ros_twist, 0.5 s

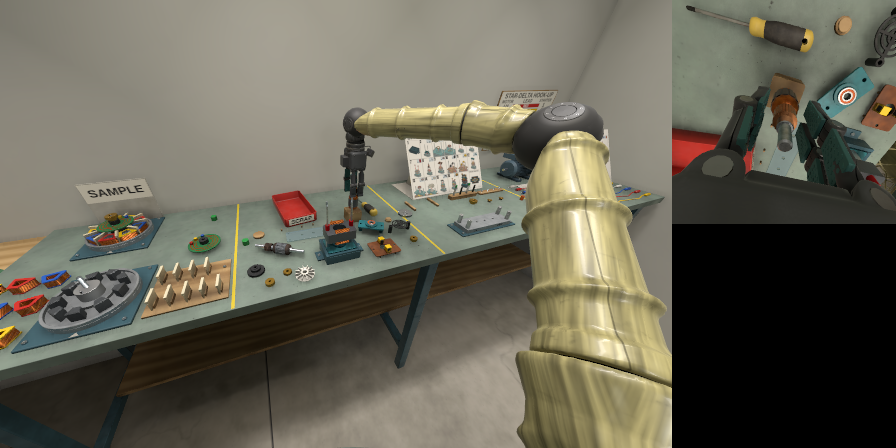R 866 -295 130, 1 0 -100, -100 -6 -1, 44. Base. Head -15 33. Camera 136 -24 479, 81 -22 -54, -27 -96 0

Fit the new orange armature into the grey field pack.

twist: {linear: {x: -0.001, y: -0.001, z: 0.001}, angular: {x: 0.00, y: 0.00, z: 0.00}}
gripper: {position: 0.000}
cmd_vel: {linear: {x: 0.000, y: 0.000}, angular: {z: 0.000}}
head: {pan: 0.00, tilt: 0.00}
